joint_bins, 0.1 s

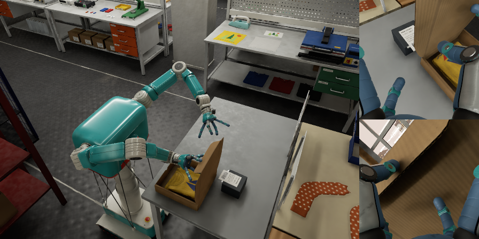R joints 121 13 -123 99 -158 95 143, 581 -7 1068, 99 -3 17, 17 0 -99, 71, tips 0 -43 123, 96 0 108, 0 42 123, -92 0 112. L joints 106 87 -104 112 -64 19 -50, 549 255 1062, 61 -58 -54, -13 -75 65, 69, tips 0 42 123, 96 0 109, 0 -41 123, -96 0 108. Torso joints 392. Base. Camera 892 -790 2131, -36 66 -66, 89 46 -3

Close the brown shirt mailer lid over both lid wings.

128 128 128 128 128 128 128 113 128 128 128 128 128 128 128 128 128 128 128 128 128 128 128 128 128 128 128 141 128 128 128 128 128 128 128 128 128 128 128 128 128 128 128 128
